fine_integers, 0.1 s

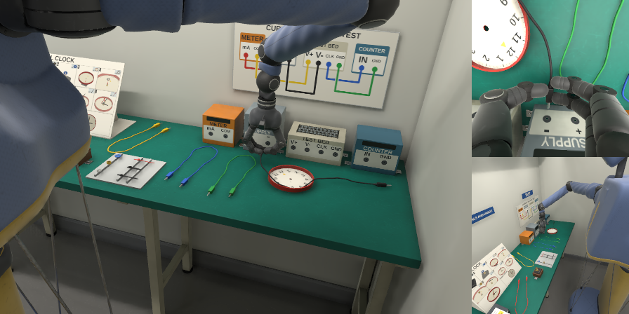R 701 -490 41, 3 0 -100, 9 100 0, 4, tips 0 -15 158, 15 10 159, -15 13 159. Base. Camera -487 -603 660, 87 15 -47, 19 -98 4
70129,-49002,4114,1326,31056,-8,369,0,-1495,15765,1517,963,15865,-1517,1285,15927,0,0,0

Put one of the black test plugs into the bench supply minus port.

72234,-49169,4085,1312,31044,-31,0,0,324,14496,1517,-534,15017,-1517,-323,15061,-3,1,-3
